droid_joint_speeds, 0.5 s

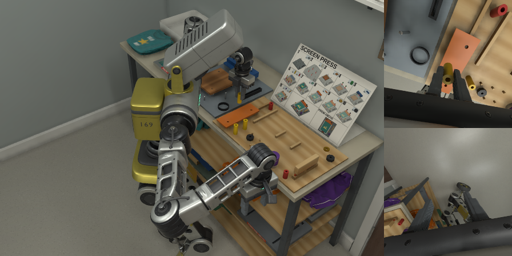R joints 98 90 -74 121 -76 111 90, 299 -389 1056, 0 0 -100, -83 -56 0, 60. L joints 66 93 -72 136 -93 85 -87, 278 336 919, 0 -1 -100, 76 -64 0, 19. Torso joints 395. Base. Camera 176 -1167 2051, -6 75 -66, 100 7 -1

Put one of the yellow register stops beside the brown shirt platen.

[-0.01, 0.01, -0.01, 0.01, -0.01, -0.02, 0.00, 0.46, 0.07, 0.72, -0.32, -0.14, 0.08, -0.32, -0.76, 0.88, 0.005, 0.000, 0.000, 0.000]
